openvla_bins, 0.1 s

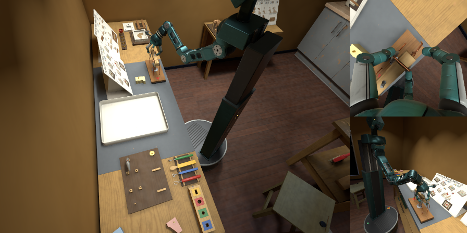R -180 -542 1466, -31 39 87, 83 -34 45, 70, tips 0 -42 153, 37 21 152, -38 22 152. Base. Camera 1863, 6 -57 -82

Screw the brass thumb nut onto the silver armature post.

129 125 115 130 125 128 92 128 127 128 129 129 128 127 129 128 128 128 128
